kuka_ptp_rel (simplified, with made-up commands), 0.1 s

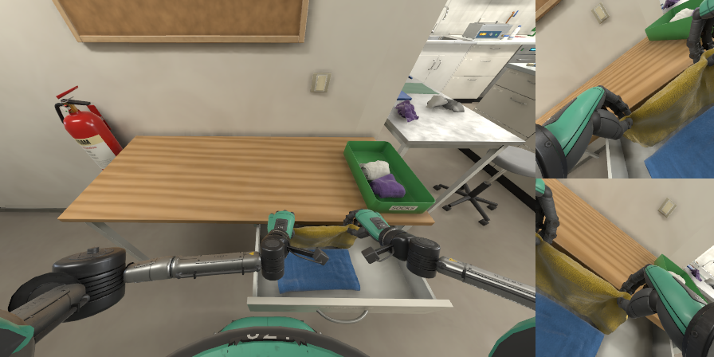R joints -14 77 -28 122 -15 -25 89, 399 -272 843, 28 15 -95, 94 14 30, 3, tips 17 40 123, 20 59 126, 5 57 125, -13 52 122, -27 54 109. L joints 41 24 -87 109 -14 -73 87, 395 -70 842, 27 -15 -95, -95 14 -30, 3, tips 17 -41 123, 22 -59 125, 4 -58 126, -12 -53 122, -28 -54 109. Torso joints 326. Base. Head 0 43. Camera 104 0 1384, 70 0 -72, 0 -100 0

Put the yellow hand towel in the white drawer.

R: PTP_REL {A1 -0.92, A2 0.16, A3 0.14, A4 0.16, A5 -0.58, A6 -0.08, A7 0.55}
R: GRIP(0.0)
L: PTP_REL {A1 -0.21, A2 0.13, A3 -0.63, A4 0.22, A5 -0.09, A6 -0.24, A7 0.52}
L: GRIP(0.0)
